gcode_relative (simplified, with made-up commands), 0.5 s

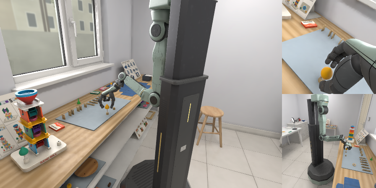R 415 213 79, -18 14 -97, 61 79 0, 50, tips 20 22 149, 31 91 150, 8 90 150, -13 48 80. Base. Camera -619 632 595, 76 -55 -35, -57 -82 4

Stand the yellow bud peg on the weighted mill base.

G91 G1 X-0.2 Y0.0 Z-0.4 A0.0 B0.0 C0.0 S39.5
M100 (thumb) 0.0 5.2 0.0
M100 (index) 0.0 -6.7 -0.1
M100 (middle) 0.0 -4.3 0.1
